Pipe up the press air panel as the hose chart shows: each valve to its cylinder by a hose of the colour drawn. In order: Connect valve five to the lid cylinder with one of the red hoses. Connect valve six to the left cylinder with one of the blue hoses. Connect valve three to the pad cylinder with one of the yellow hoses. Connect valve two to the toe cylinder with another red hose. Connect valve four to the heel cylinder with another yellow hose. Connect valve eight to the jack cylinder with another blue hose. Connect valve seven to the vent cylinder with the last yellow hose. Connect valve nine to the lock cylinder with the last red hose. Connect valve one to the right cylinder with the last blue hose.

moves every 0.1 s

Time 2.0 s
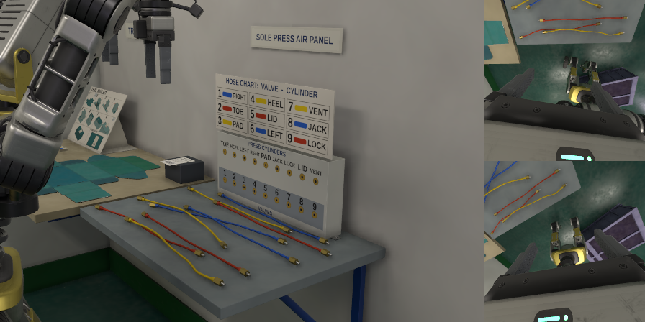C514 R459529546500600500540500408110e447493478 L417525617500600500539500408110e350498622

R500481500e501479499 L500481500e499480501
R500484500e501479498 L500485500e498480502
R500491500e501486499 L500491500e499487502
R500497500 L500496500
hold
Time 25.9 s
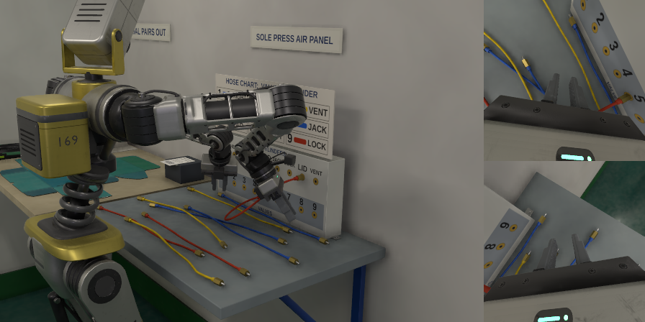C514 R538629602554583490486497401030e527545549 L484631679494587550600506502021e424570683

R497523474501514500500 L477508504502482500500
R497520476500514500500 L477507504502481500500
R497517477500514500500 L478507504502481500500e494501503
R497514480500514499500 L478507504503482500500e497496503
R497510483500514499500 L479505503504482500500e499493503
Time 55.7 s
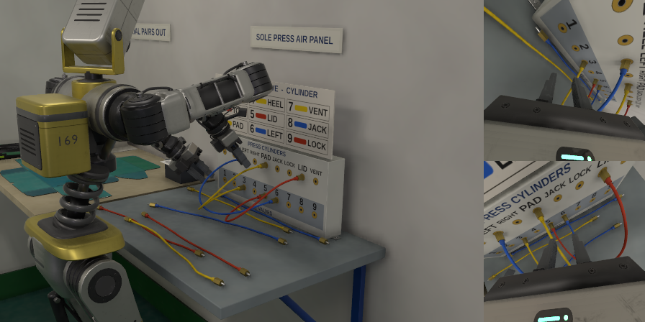C514 R506605655556581519532500405030e509535586 L474629698571570513568438461030e372558698

R487513473499515501494 L467502499500484510494
R487513473500515501500 L467503498500484510500
R487513473500514501500 L467503498500484510500
R487514474499513501500 L467503497500484510500
R487514474499513500500 L466504496500484509500
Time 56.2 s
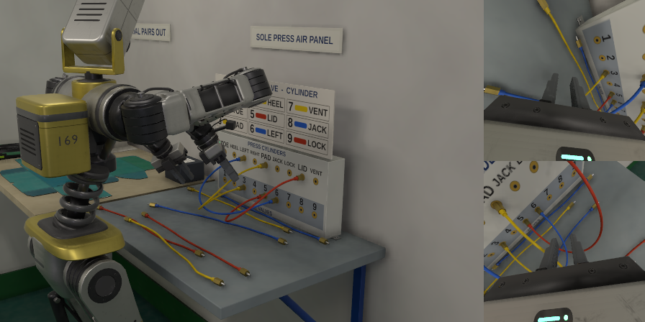C514 R499612641557582504507500400024e509539588 L457630698550581531586453483024e364557697

R487514474500513500500 L466504495499483509500
R487514474500513500500e498506503 L466504495499483509500
R488514474500513500500e499507503 L466504494500484509500e498498500
R487514475500512500500 L465504493500484509500
R487514475500512501500 L465503493501483509500
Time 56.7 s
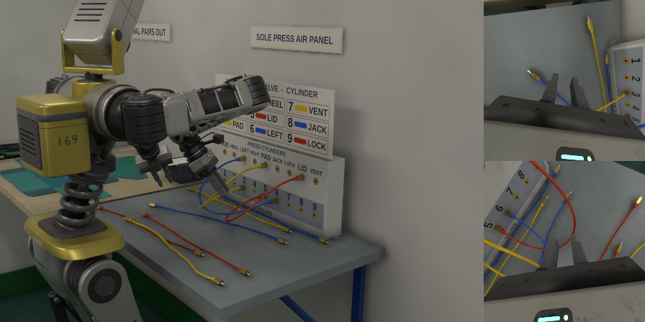C514 R491620627557582490483500401024e509544589 L438632695526587542594467511024e362557696

R487514475499512501500 L464504492501483509500
R487513475499513500500 L464504492500483508500
R487513475500512500500 L464505492500483508500
R487513475500512500500 L464504491501483509500
R487512476500513500500 L464504490501484509500
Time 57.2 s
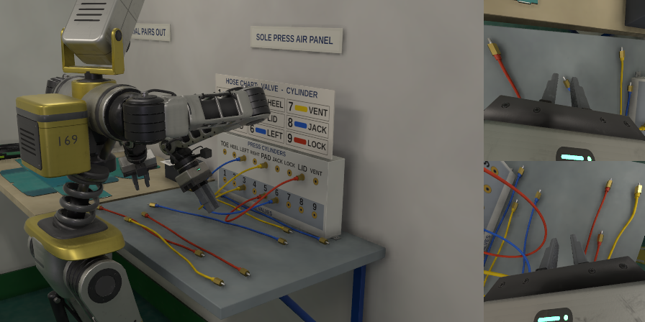C514 R484627614553582478462500408024e509551589 L419634691498588547590481540024e360559695

R487512477500513499500 L463504490501483509500
R487513477499512499500 L462505490500483509500
R487513477499513500500 L463505490501483509500
R488513477500513500500 L463506490501483508500
R489515479500513500500 L464508490501484508500
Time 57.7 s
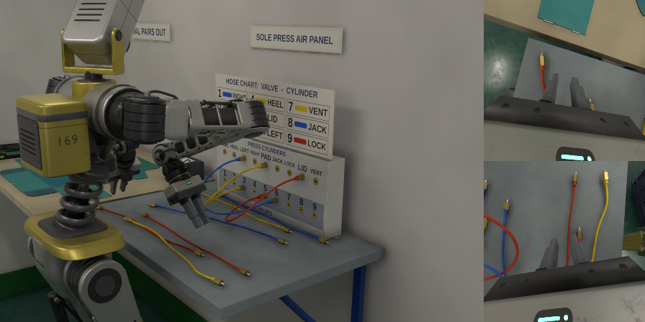C514 R477634602547581465441500419024e509558589 L399636686470585544575493566024e358561694

R489516481500513499500 L466509491500484508500e497501499
R492517487500511499500 L475512494500487507500
R496516492500508500500 L486512497500491504500
R499510497 L493509499500495502500
R500504499500502500500 L497504499499498501500
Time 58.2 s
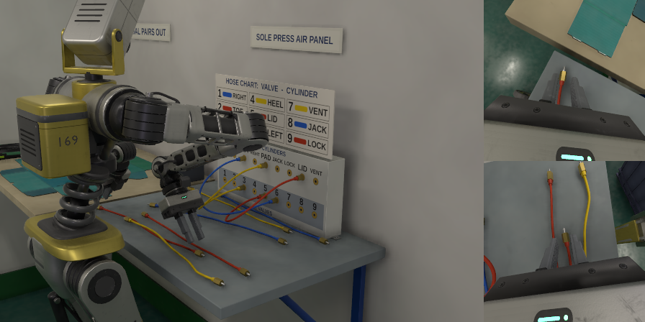C514 R474642596541581458428500430024e508566587 L387642683454581536561499579024e358562694

hold
L501500500
hold
hold
R502510498500499500500 L498510502500499500500
R503519496500498501500 L496519504
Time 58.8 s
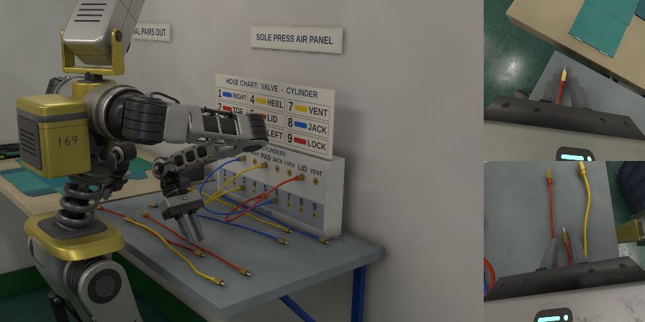C514 R474643595541581458428500431024e508567587 L387643683453581535560500580024e358563694

R504521496 L496520503
R503516497 L497515502
R502509498 L498509501
hold
hold
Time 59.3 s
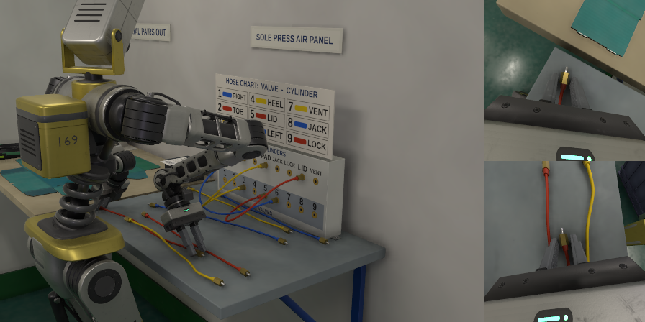C514 R475650594541581458429500430024e508570586 L386650684453581535560500580024e359565694

R500501500500500500476 L500501501500500500476
hold
hold
hold
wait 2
R500492500500498500500 L501491501500502499500
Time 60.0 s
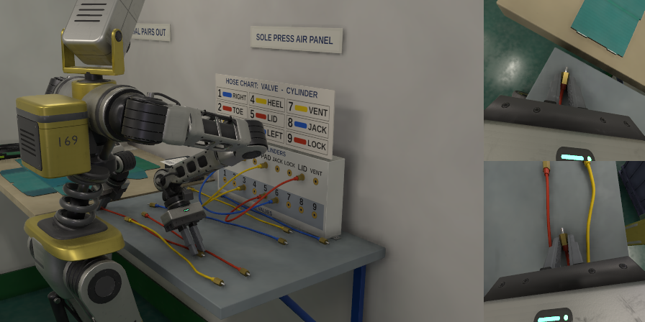C514 R475650594541581458429500430015e508570586 L386650684453581535560500580015e359565694

R499482501501497500500 L503480503500504499500
R499475504502495500500 L507469505499507498500
R498473508503493501500 L512462507498510497500
R498472515503490502500 L518459510497513496500
R498472522504488502500 L524460512496516495500
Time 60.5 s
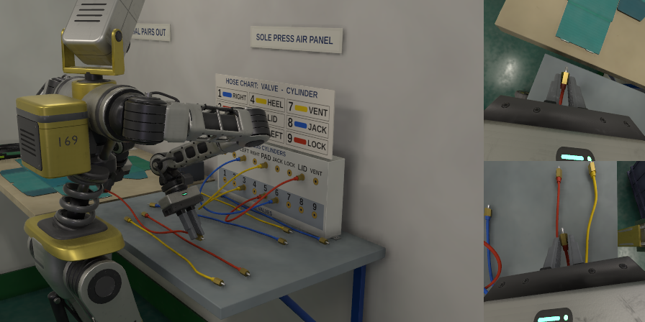C514 R475638598544583467437502422015e509562587 L391634687462584539571499570015e351558692

R498474528505487501500 L528465513497517494500
R497477531505487501500 L530471513498517493500
R497480534505487502500 L531477513498516492500
R498482536505487502500 L531482512498516491500
R498484538505487501500 L531487511499516491500
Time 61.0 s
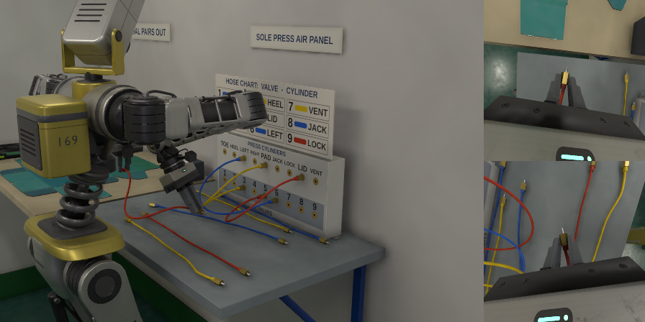C514 R474626614547587485457508410015e507552591 L407619694487589543588491546015e347553690

R499485538506487500500 L531491510500516490500
R499487539506487500500 L532495509500516489500
R499488538506487501500 L531497509500516489500
R499489538506487500500 L530499508501515489500
R499489538506487500500 L530501507501515489500
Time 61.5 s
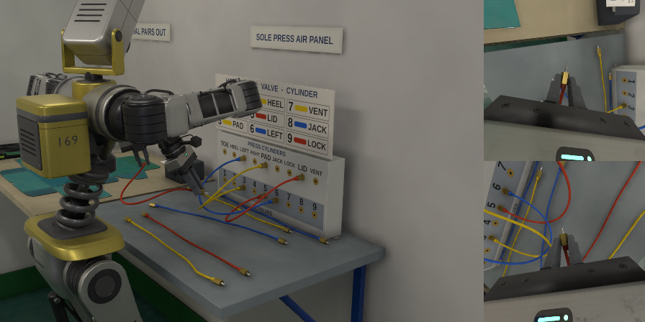C514 R473619635548587506480517404015e503546594 L423616699516589542595474519015e345552689

R499490538507488500500 L529502506500514488500
R499491538507489500500 L528504506500514488500
R499492537507488500500 L528505506500514487500
R499492537507488500500 L528506505500514487500
R500492536507489500500 L528507504500514487500
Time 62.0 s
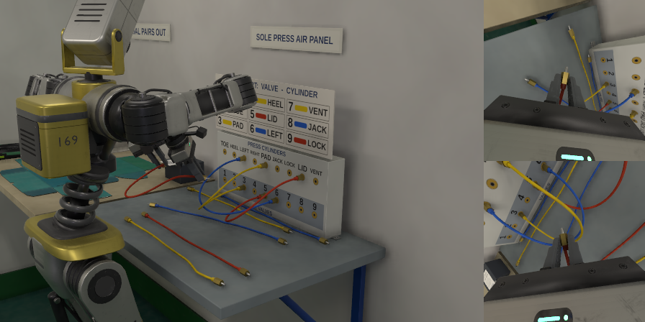C514 R473614655545585526501529404015e501543597 L439618702546582534588453495015e345553689

R500493535508489500500 L528508504499514487500
R500494535509489500500 L527509504499513486500e506502504
R500494535509489500500 L526509503499512486500e509502505
R500495534508490500500 L526509502498512486500e512504506
R500495534509490500500 L526510502497512486500e514506507
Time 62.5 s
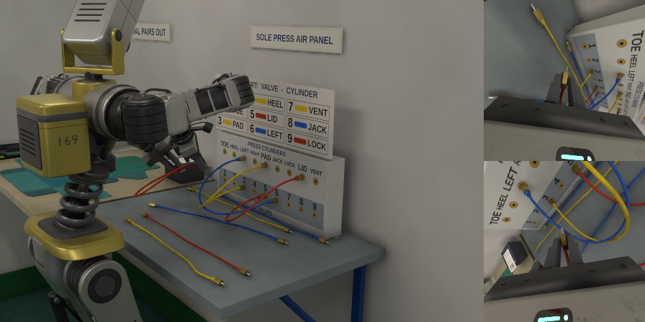C514 R474611673538580547520543412015e499543598 L453623703571568519571433477015e349555691

R500496534509490501500 L526510502497512485500e518507508
R500496533509490501500 L526510501497512485500
R500497533510490502500 L526510500496511486500
R500497533511491502500 L526511500495510486500
R501498532511491502500 L526510500494510485500
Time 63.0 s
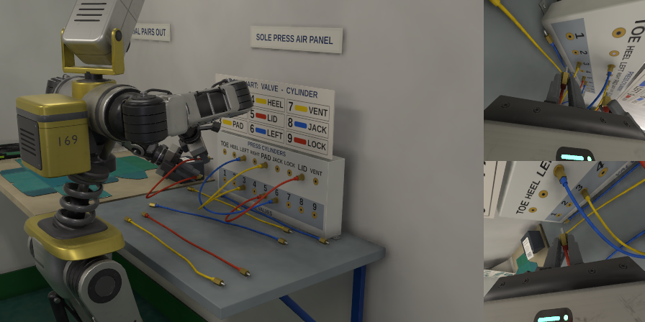C514 R474609691527570566533557425015e498547599 L467629704588548498545416470015e361560696

R501499532511491502500 L526511499493510485500
R502500533511492503500 L528511497492510486500
R503501533511492504500 L529510496491509487500
R503504530509493503500 L527508494492507490500
R504506526507495503500 L524505494494505493500
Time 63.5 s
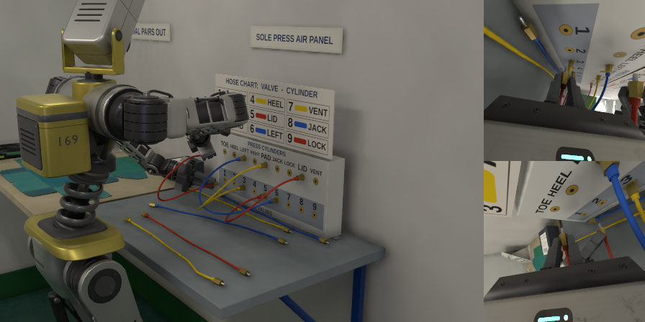C514 R475609709513557581540572443015e495555601 L482635702594524477519404478015e381571696

R505504518504497502500 L517502498497503496500
R507501509 L510500503
R505500503 L505500503
R502500501 L503499502
hold
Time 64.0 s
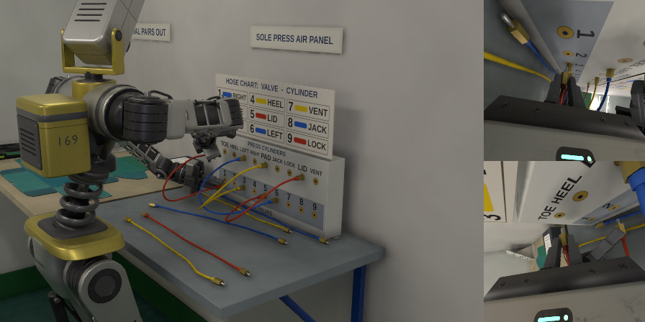C514 R478610714510555583541574447015e493558602 L487635702594520473515403480015e388574695

R500500501
hold
hold
hold
R505500502 L504502503
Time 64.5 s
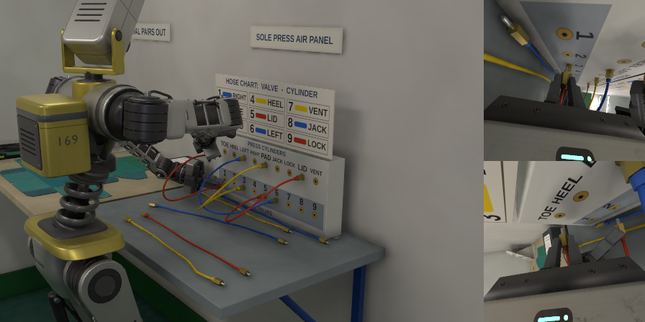C514 R478610714510555583540574447015e492558602 L487635702594520474515403480015e388574695

R509500506500499500500 L508503507500501499500
R510500508 L510502508
R509499507 L509500507
R507499505 L507499505
R506499505 L506500505
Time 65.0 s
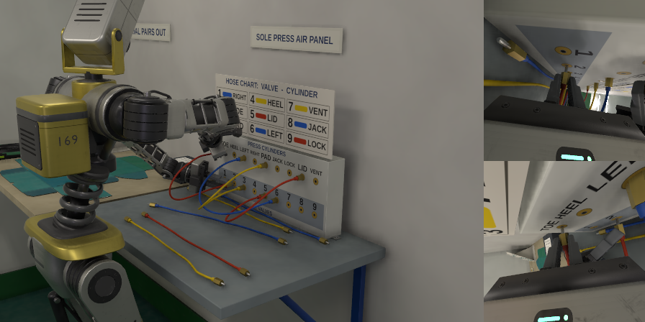C514 R483610717509555583541574447015e490558604 L492636706594519473514403480015e394576693

R507500505 L507500505
R507500505 L506500505
L505500504
L505500504
hold
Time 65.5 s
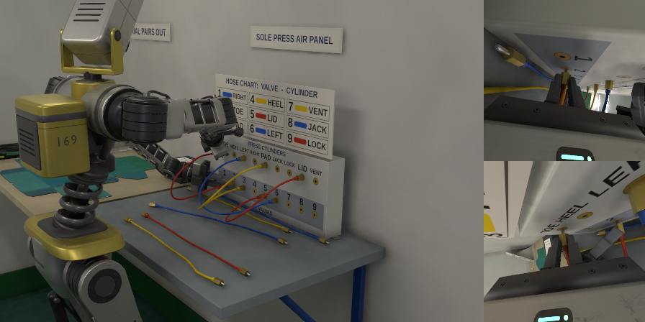C514 R483610718508555583541574447015e489558604 L493636707594519472514403480015e397577692

hold
R501500500
R496500497
R495500496
hold
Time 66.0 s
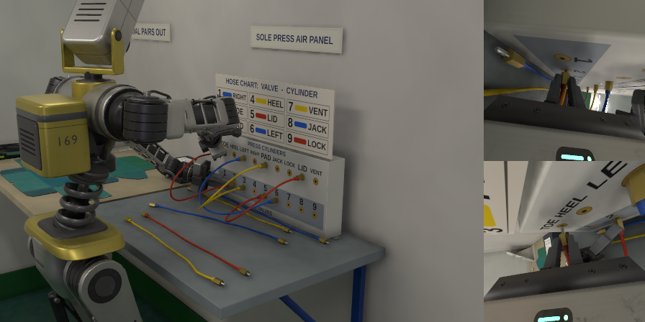C514 R482610717509554583541574447015e490558604 L493636707594519472514403480015e397577693

hold
hold
hold
R501501501
R501501502
R502501503
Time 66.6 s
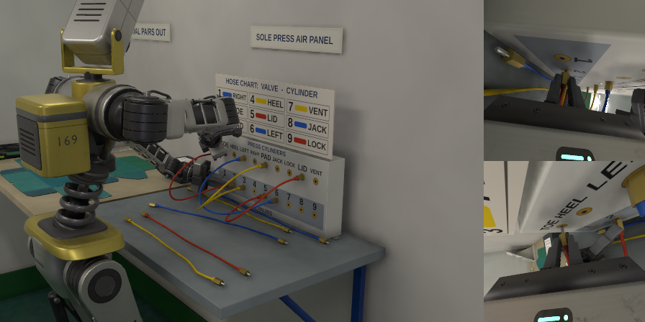C514 R482610717509555583541574447015e490558604 L493636707594519472514403480015e397577693

R504500504
R507501505
R506501505
R506500505
R506500505
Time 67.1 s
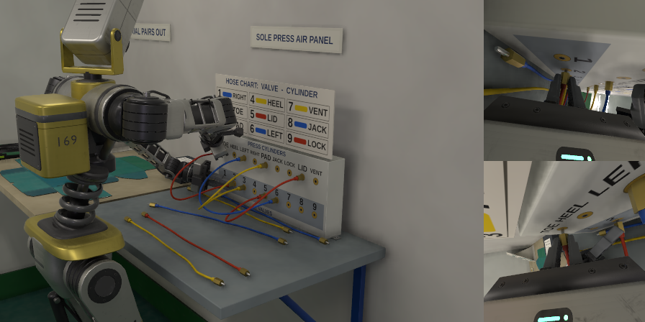C514 R483610718508555583541574447015e488558605 L493636707594519472514403480015e397577692

hold
hold
R501500501
R496500497
R495500497
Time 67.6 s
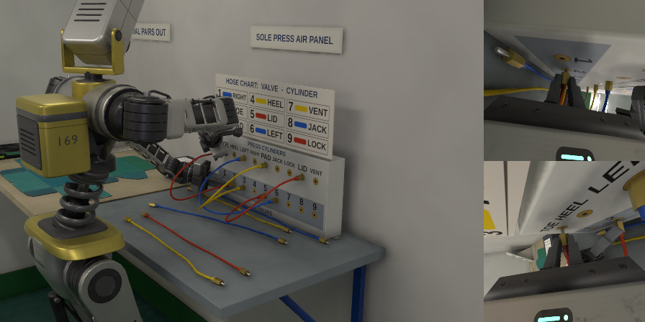C514 R482610717509555583541574447015e490558604 L493636707594519472513403480015e397577693

hold
hold
hold
hold
R496501496
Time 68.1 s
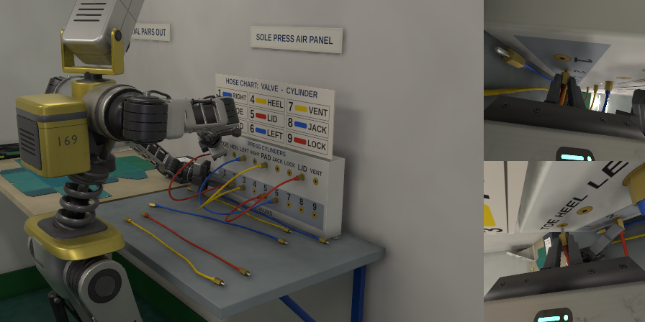C514 R482610717509555583541574447015e490558604 L493636707594519472514403480015e397577693

R491501493
R490500492
R492500494
R496500497
hold
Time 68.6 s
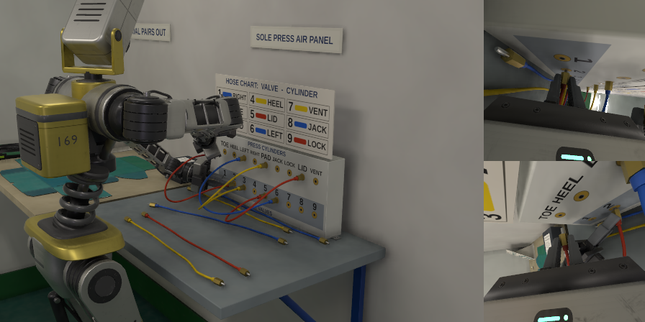C514 R478610714509555583541574447015e492558602 L493636707594519472514403480015e397577693

R500501500
Re499496501
hold
hold
hold
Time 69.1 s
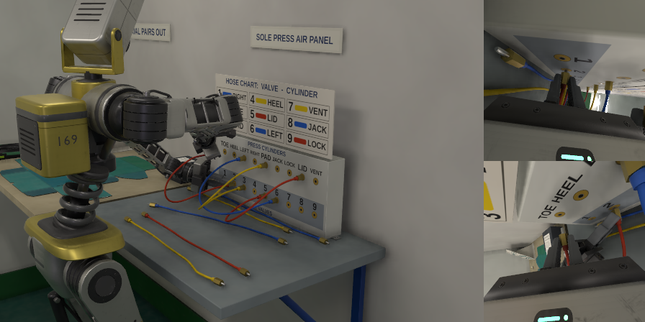C514 R478610714509555583541574447015e492557603 L493636707594519472514403480015e397577692

R507501504500499500500
R512501507
R512501508500499501500
R508500507
R505500505
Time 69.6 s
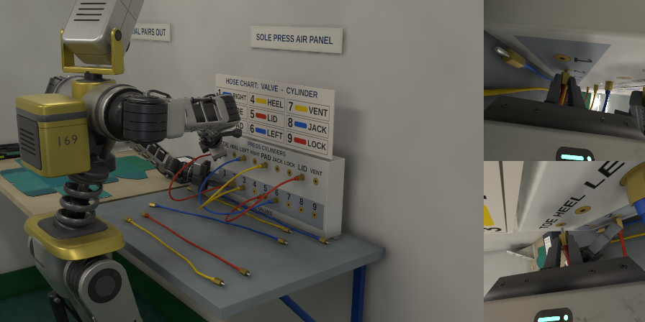C514 R482610717507555583541575448015e490557604 L493636707594519472514403480015e397577692

R503500502
hold
hold
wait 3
R501501501
hold
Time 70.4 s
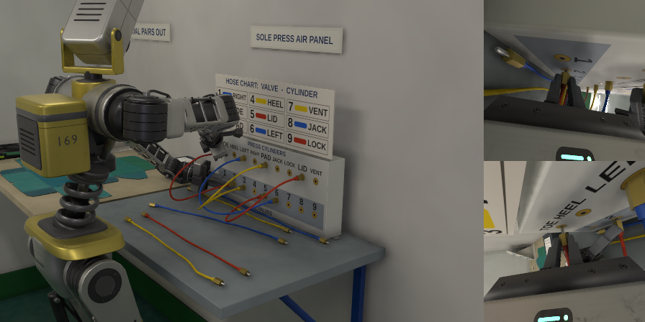C514 R482610717507555583541574448015e490557604 L493636707594519472514403480015e397577692

hold
hold
R503501502
R505501505
R507500506
R508500505
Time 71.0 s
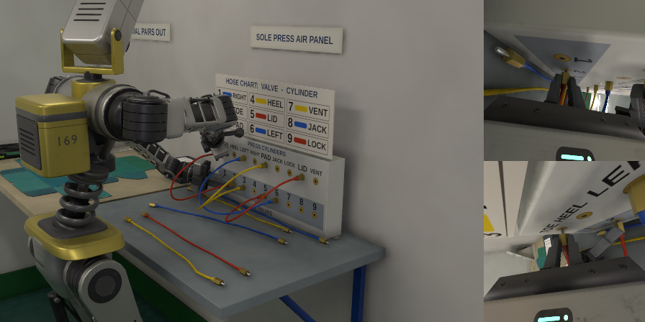C514 R483610718507555583541575447015e488557605 L493636707594519472514403480015e397577692

R508501505
hold
hold
hold
R510501505501502499500 L507499506500498500500
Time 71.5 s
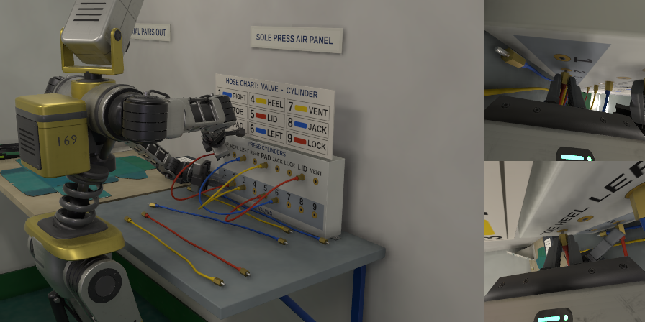C514 R484611718507555583541574448015e488557605 L493636707594519472514403480015e397577692

R515501507502502498500 L511498509500497499500
R519501509505503500500 L514498512497496497500
R522501511506503501500 L516497514496495495500
R522500510501504497500e492508504 L516497514501495500500
R522500509495504493500e487504506 L514497513506496504500
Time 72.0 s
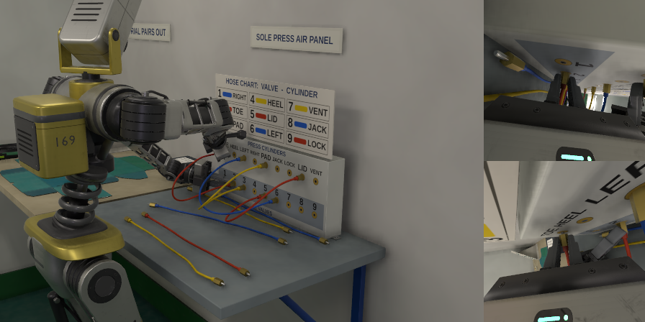C514 R484611719506553585540576449015e487560605 L494636708595517473513402482015e400579691

R522500509500504496500e493506503 L512497512502496500500
R520500509508503502500e502507498 L511497511495496494500
R512500505505502502500 L505499505497498496500
R505500501498501498500 L499500500502499501500
R503500500496501497500 L498500498504500502500
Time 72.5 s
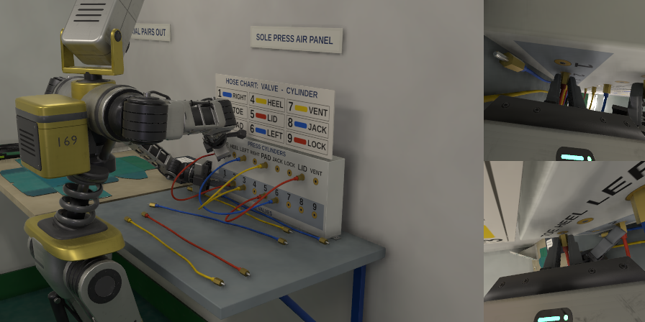C514 R485611719506554584540576449015e488559605 L494636708595518473513402482015e398578692

hold
R504500500500501499500
L498500499500500500500
R503500500 L498500499
hold
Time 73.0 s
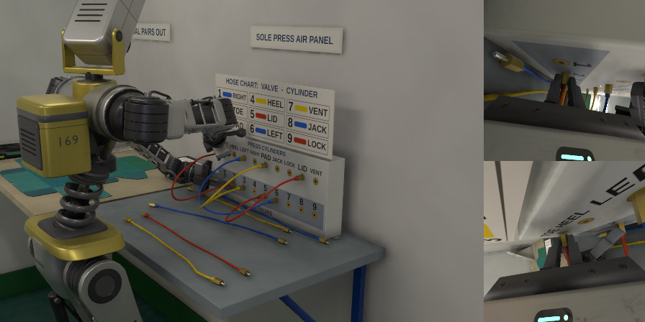C514 R485611719507555583541575448015e488558605 L494636708594519473514403480015e397577693

R503500500500501499510 L498500498500501500515
R503500500500501499509
R501500500 L499500500
hold
R498500499
